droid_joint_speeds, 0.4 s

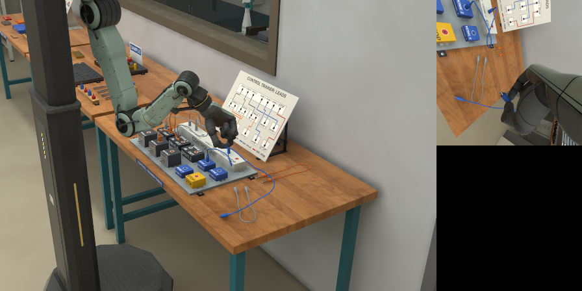R joints 69 12 122 23 -101 -90, 323 -456 254, -3 -61 -79, 93 27 -25, 0, tips 22 42 129, 25 68 131, 8 54 76, -14 52 67. Torso joints 696. Base. Camera -577 -1845 1078, 48 76 -44, 85 -53 1

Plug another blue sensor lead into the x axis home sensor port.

[-0.12, 0.12, 0.14, -0.28, 0.06, 0.71, 1.00, 0.000, 0.000, 0.000, 0.000, 0.000, 0.000, 0.000, 0.000, 0.000, 0.000, 0.000, 0.000, 0.000, 0.000, 0.000, 0.000]
